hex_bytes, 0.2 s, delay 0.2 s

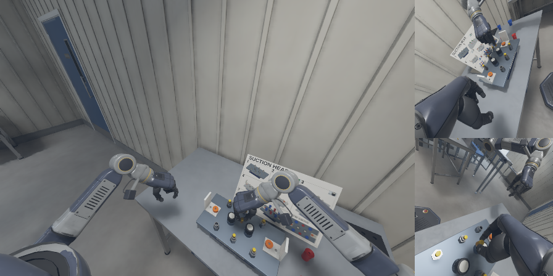R 135 560 288, 1 100 -1, -100 1 7, 1, tips 15 33 124, 16 55 126, 7 45 63, -10 43 56, -22 42 51. L -166 524 355, 0 100 0, -96 0 -27, 22, tips 15 -21 124, 15 -73 125, 6 -43 74, -10 -40 66, -21 -39 60. Base. Camera 766, 0 54 84, 100 0 0

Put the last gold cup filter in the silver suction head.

7719B48DC816813631FFF8008008008008008008008008008008008008008008007FE805801800800800C62800800800800800800800800800800800800800800800800800800
